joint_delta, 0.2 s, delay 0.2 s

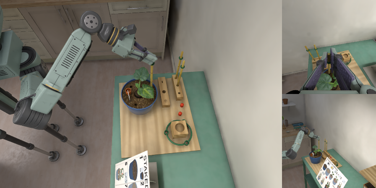R joints 79 109 -56 108 -107 84 57, 768 -210 366, 76 -32 -56, -40 -92 -2, 8. Torso joints 589. Base. Camera 637 -648 881, 9 49 -87, 97 -25 -4

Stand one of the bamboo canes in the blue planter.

R507485485524484492514492 B500500500
